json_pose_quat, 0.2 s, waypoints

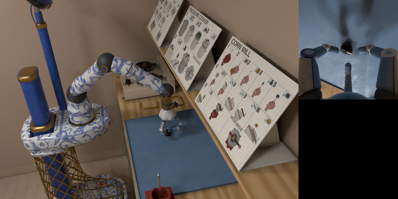R 527 -227 41, 0 1 -100, 27 -96 -1, 50, tips 0 -33 134, 29 17 134, -28 16 134. Base. Camera 263 -1512 1034, 11 85 -52, 98 -18 -8
{"arm": {"position": [0.527, -0.227, 0.041], "rotation": [0.006, -0.990, -0.139, 0.000], "gripper": 0.050, "thumb": [0.000, -0.033, 0.134], "index": [0.029, 0.017, 0.134], "middle": [-0.028, 0.016, 0.134]}, "base": [0.000, 0.000, 0.000]}

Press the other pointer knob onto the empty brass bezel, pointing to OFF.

{"arm": {"rotation": [0.004, -0.990, -0.140, 0.000], "thumb": [0.000, -0.034, 0.133]}}
